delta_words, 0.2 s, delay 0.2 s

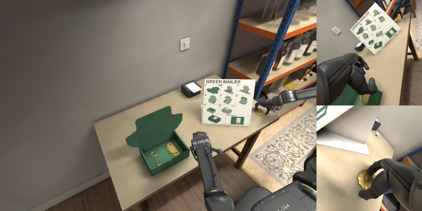R 648 875 825, 0 100 0, -63 0 78, 52, tips 12 7 104, 20 72 105, 6 71 105, -8 34 56, -18 32 50. L 162 732 482, 3 99 13, -20 13 -97, 15, tips 14 -20 90, 14 -59 92, 5 -36 62, -9 -34 55, -18 -33 50. Base. Camera 1672, -5 68 73, 100 8 0

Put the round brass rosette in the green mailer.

R right 1 down 1 near 1 tipaway 0 close 1t500500500i500500500m499499501r500500500l500500500 L right 1 close 1t500500500i500500500m500500500l500500500 B492501500
